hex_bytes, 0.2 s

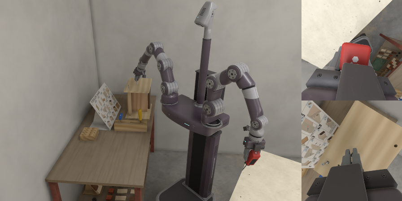R -129 799 2001, -30 87 38, 79 1 61, 8. L 540 859 1008, 0 100 0, -100 0 -1, 46. Base. Camera 1908, 0 45 89, 100 0 0

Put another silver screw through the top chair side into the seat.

7E4805844800800800FF68008008008008008009E7800800800
